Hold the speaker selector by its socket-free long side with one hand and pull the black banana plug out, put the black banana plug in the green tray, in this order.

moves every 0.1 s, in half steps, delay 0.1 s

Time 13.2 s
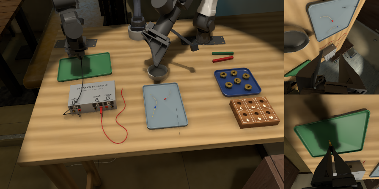C546 R434643438502600492599499515008 L506626408443558441500429430052

hold
hold
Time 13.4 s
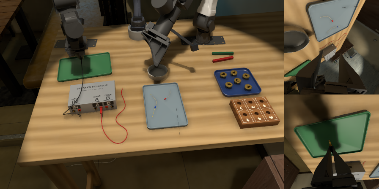C546 R434644439502600492599500515008 L506626408443558441500429430052

R502516499
R500532497501500502500
R499542498
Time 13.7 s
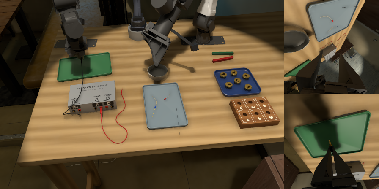C546 R434644438502600491599500515008 L506626408443558441500429430052

R500542500
R501534502
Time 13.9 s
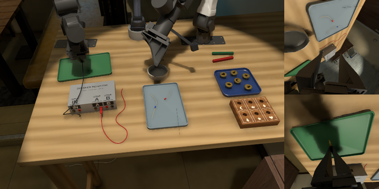C546 R434648438501600492599500515008 L506626408443558441500429430052

R498524501
hold
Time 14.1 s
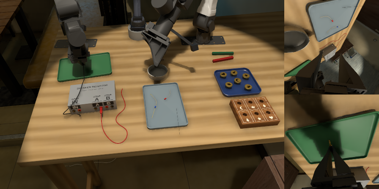C546 R434652438501600492599500515008 L506626408443558441500429430052

R500506500
R500504500
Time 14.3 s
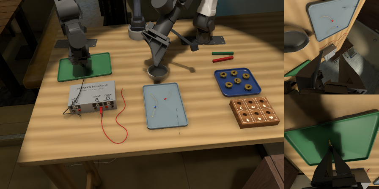C546 R434653438501600492599500515008 L506626408443558441500429430052

hold
R498502501501500502511
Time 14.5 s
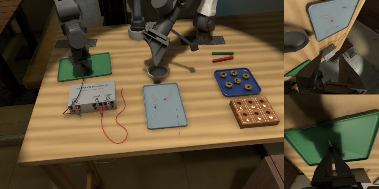C546 R434653438501600492599500515008 L506626408443558441500429430052

hold
hold
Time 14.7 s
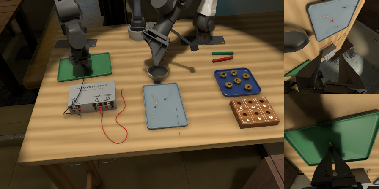C546 R434653439501600493599500515012 L506626408443558441500429430052

hold
R500498500
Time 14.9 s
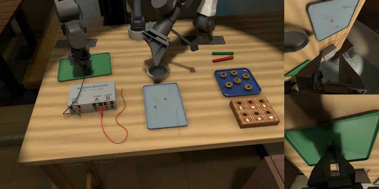C546 R434653439501600493599500515019 L506626408443558441500429430052

R498482501
R497458503500502500506
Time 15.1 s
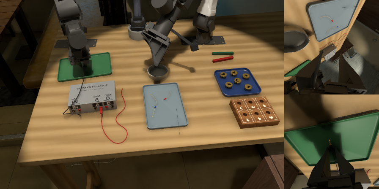C546 R434653439501600493599500515019 L506626408443558441500429430052

R497426505
R495402509498500501510
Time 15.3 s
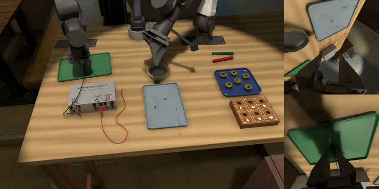C546 R434650439501600493599500515025 L506626408443558441500429430052

R491390518
R488390526500500500505
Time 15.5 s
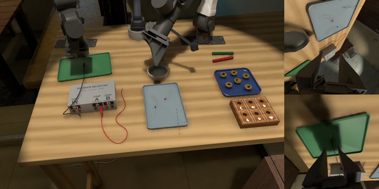C546 R433641440501600493599500515035 L506626408443558441500429430052

R489404527
R492426525
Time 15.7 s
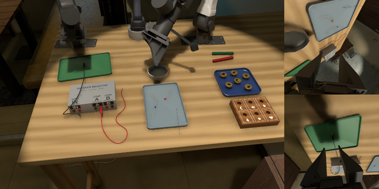C546 R432630442501600493599500515040 L506626408443558441500429430052

R494458515
R498480507
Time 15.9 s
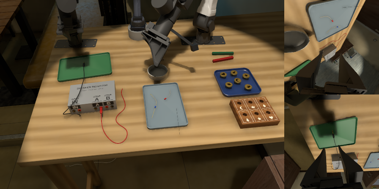C546 R431622444501600493599500516040 L506626408443558441500429430052

hold
hold
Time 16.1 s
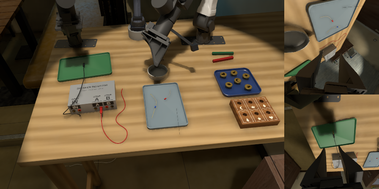C546 R431620445501600493599500516040 L506626408443558441500429430052

hold
hold
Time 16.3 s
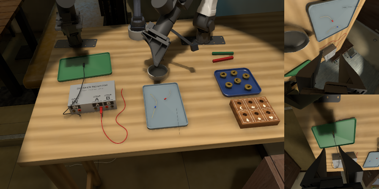C546 R431620445501600493599500516040 L506626408443558441500429430052

hold
hold
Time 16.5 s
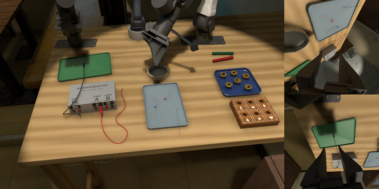C546 R431620445501600493599500516040 L506626408443558441500429430052

hold
hold
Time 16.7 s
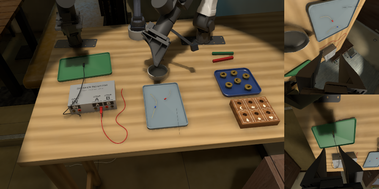C546 R431620445501600493599500516040 L506626408443558441500429430052

hold
hold
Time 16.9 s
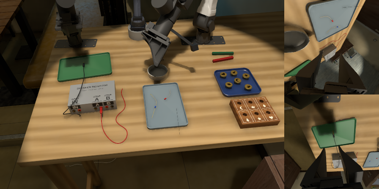C546 R431620445501600493599500516040 L506626408443558441500429430052

hold
hold
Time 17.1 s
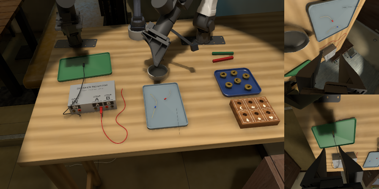C546 R431620445501600493599500516040 L506626408443558441500429430052

hold
hold
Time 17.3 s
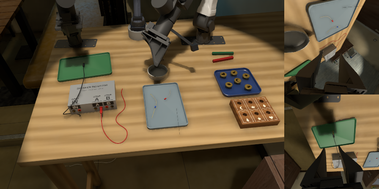C546 R431620445501600493599500516040 L506626408443558441500429430052

hold
hold
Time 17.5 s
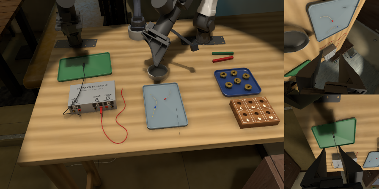C546 R431620445501600493599500516040 L506626408443558441500429430052

hold
hold
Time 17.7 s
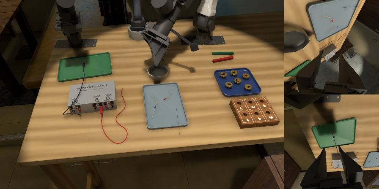C546 R431620445501600493599500516040 L506626408443558441500429430052

hold
hold
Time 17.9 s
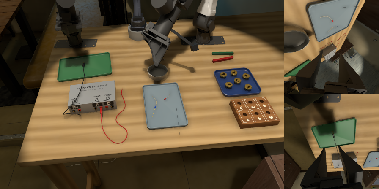C546 R431620445501600493599500516040 L506626408443558441500429430052

hold
hold
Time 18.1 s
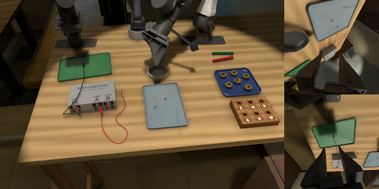C546 R431620445501600493599500516040 L506626408443558441500429430052

hold
hold
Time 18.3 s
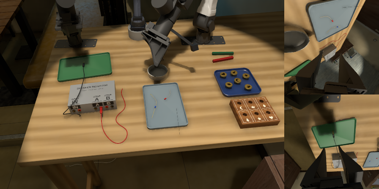C546 R431620445501600493599500516040 L506626408443558441500429430052

hold
hold
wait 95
done
